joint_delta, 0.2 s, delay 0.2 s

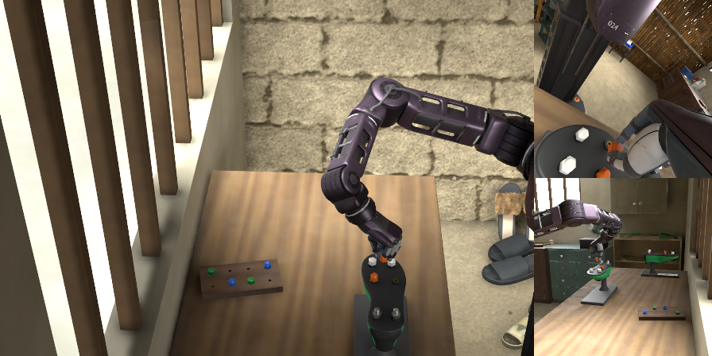R joints 116 41 -122 86 148 -81 -98, 455 -147 212, 0 0 -100, -61 79 0, 4, tips 15 26 104, 13 49 105, 6 38 53, -8 36 47, -18 35 43. Torso joints 632. Base. Camera 1427 904 1451, -44 -68 -59, -83 56 -3

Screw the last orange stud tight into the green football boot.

R504461466535520542469496t501522491i504480491m500500500r500500500l500500500 B500500500
